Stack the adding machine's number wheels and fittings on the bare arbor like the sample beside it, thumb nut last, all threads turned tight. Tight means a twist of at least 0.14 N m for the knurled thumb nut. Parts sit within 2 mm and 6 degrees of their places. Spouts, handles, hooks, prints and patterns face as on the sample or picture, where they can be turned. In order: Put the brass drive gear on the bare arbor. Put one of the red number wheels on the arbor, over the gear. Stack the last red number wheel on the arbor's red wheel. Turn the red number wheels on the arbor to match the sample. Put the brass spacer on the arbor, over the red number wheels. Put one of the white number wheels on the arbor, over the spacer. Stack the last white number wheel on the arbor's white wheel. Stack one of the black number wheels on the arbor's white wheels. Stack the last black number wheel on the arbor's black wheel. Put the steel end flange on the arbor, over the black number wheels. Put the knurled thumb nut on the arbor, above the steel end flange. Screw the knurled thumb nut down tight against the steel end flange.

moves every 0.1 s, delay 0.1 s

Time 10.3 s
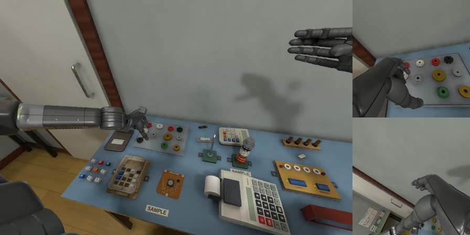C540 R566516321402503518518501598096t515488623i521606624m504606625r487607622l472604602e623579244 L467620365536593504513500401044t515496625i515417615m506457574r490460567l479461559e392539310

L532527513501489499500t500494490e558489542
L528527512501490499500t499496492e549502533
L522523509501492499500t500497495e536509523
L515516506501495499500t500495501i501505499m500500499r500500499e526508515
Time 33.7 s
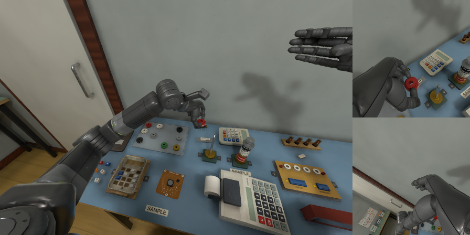C540 R566516321402503518518501598096t515488623i521606624m504606625r487607622l472604602e622579243 L530597348533592479447500415018t518476607i517432609m506455563r490457556l478459551e432590324

L517499483500510500500
L508499491
hold
hold
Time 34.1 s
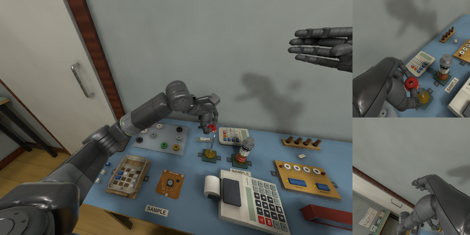C540 R566516321402503518518501598096t515488623i521606624m504606625r487607622l472604602e622579243 L535597344531592477440500420018t518476607i517432608m506455563r490457556l478459551e436590325

hold
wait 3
L498500499
hold
hold
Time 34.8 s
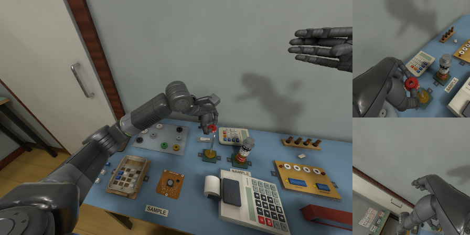C540 R566516321402503518518501598096t515488623i521606624m504606625r487607622l472604602e622579243 L534597344531592477440500420018t518476607i517432608m506455563r490457556l478459551e435591324

hold
L506502496500501500500
L511505492
L508508493
L502509497
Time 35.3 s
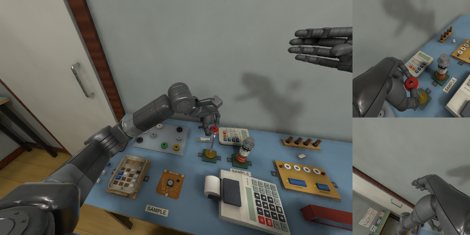C540 R566516321402503518518501598096t515488623i521606624m504606625r487607622l472604602e622579243 L537599342531592476439500420018t518476607i517432608m506455563r490457556l478459551e438592324

L499510499
L499511500
L499512499t498486494
L499512499
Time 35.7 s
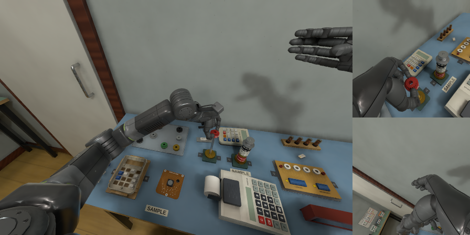C540 R566516321402503518518501598096t515488623i521606624m504606625r487607622l472604602e622579243 L538604342531592476439500420018t518476607i517432608m506455563r490457556l478459551e437595323

L499507499
hold
hold
hold
